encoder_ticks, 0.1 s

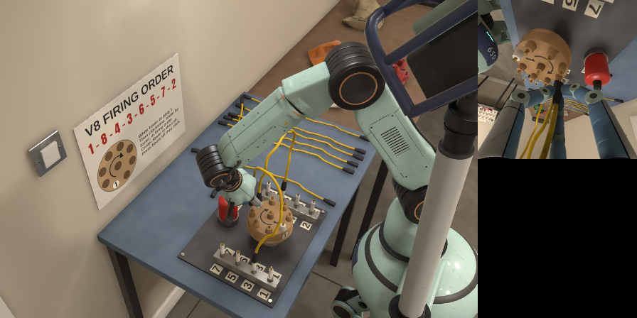R joints -32 24 107 152 -69 -116, 370 125 1003, -9 -51 -86, 97 -25 4, 9, tips 0 -12 146, 12 7 147, -9 8 146. Torso joints 292. Base. Camera -7 830 1904, 37 -63 -69, -86 -52 1
1682,2324,3261,3780,1268,729,9,0,-12,146,12,7,147,-9,8,146,292,0,0,2048

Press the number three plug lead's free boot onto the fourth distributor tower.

1684,2324,3268,3778,1276,731,22,0,12,131,-19,-11,122,20,-11,121,292,0,0,2048
